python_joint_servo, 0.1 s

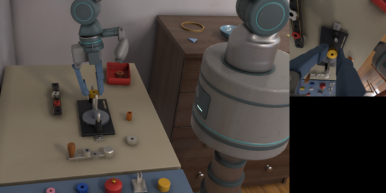R joints 0 40 111 11 38 -106, 501 31 72, -16 12 -98, -98 -12 15, 28. Torso joints 257. Base. Camera 523 991 652, -15 -84 -52, -99 11 10
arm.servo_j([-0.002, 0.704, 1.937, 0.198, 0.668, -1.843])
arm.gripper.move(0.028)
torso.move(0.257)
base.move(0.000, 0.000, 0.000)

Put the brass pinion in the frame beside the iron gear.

arm.servo_j([-0.002, 0.713, 1.937, 0.200, 0.659, -1.846])
arm.gripper.move(0.022)
